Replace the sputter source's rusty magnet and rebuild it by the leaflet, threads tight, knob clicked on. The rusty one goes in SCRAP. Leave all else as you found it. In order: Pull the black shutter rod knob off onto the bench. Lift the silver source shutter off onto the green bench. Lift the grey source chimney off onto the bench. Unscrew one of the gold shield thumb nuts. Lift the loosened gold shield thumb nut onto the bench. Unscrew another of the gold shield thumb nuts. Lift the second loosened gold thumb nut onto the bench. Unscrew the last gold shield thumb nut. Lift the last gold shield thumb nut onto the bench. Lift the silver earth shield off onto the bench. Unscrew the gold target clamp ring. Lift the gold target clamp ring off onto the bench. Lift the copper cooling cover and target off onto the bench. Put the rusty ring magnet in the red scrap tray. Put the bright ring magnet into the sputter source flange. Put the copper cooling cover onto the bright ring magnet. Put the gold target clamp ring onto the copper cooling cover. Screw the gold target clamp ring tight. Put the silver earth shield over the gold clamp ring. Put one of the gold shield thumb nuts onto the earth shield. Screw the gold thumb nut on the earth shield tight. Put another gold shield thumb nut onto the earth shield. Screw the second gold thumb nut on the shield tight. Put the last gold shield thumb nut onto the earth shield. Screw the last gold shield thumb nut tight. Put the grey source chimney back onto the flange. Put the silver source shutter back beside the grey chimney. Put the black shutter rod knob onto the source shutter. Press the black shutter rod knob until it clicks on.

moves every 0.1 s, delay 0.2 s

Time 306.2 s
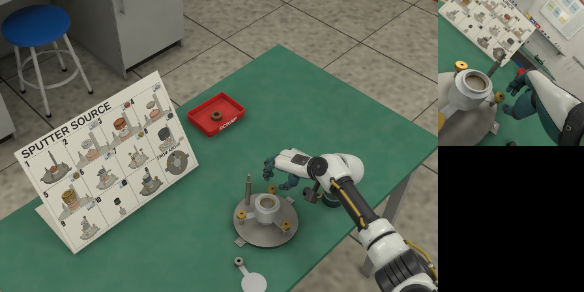C547 R537771475472594520425465556027t515525624i523568625m506567625r490540566l479540559e589725375

R483499480t505501500i500501500
R498506481t508505500i500501500
R516511482t507507500
R520509495t502503500
R512502510t499500500
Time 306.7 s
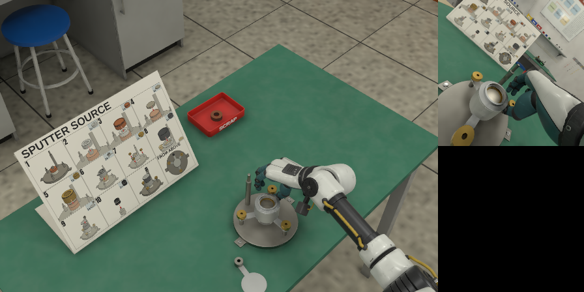C547 R532771466473594521424466556029t515524625i523568625m506568626r490540566l479540559e593730369

R516501517m500494498
R519499518m500492498
R504492520m500494498
R484485519i499491499m500499500
R477487501m500501500
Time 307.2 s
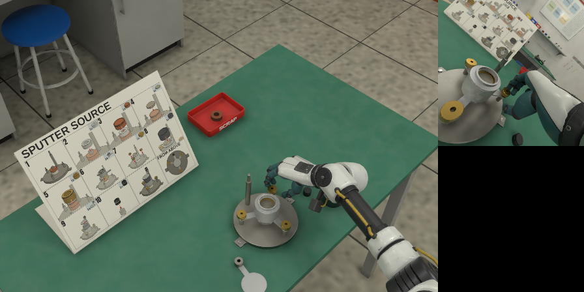C547 R541774471472594520424466556030t516526625i524574626m507567625r490540566l479540559e595726372

R484493482i500499500
R486498477i500501500m500501500
R484499480
R497505481t508505500
R516511482t507507499
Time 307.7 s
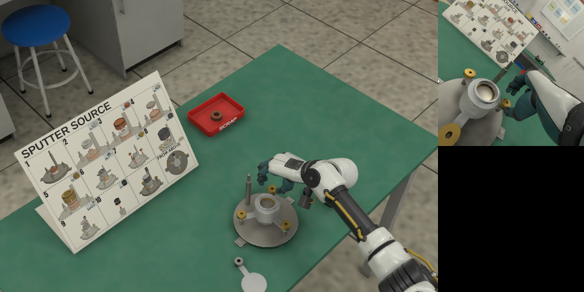C547 R534770469473594521424466556033t509520625i524568626m507568625r490540566l479540559e591728371

R520509495t501502500
R513503510t499500500
R515501518
R519500518m499493499
R505492520m499493499
